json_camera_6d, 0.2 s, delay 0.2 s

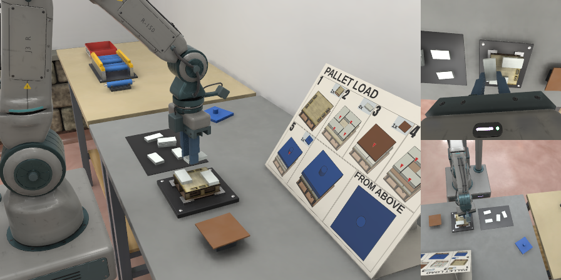R -48 37 955, 0 89 46, 55 38 -74, 25. Base. Camera 552, 0 -89 -46
{"arm": {"position": [-0.048, 0.037, 0.955], "rotation": [0.833, -0.255, 0.491, 0.553, 0.382, -0.741], "gripper": 0.025}, "base": [0.000, 0.000, 0.000]}

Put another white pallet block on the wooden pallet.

{"arm": {"position": [-0.045, 0.052, 0.950], "rotation": [0.909, -0.194, 0.369, 0.417, 0.416, -0.808], "gripper": 0.015}, "base": [0.000, 0.000, 0.000]}
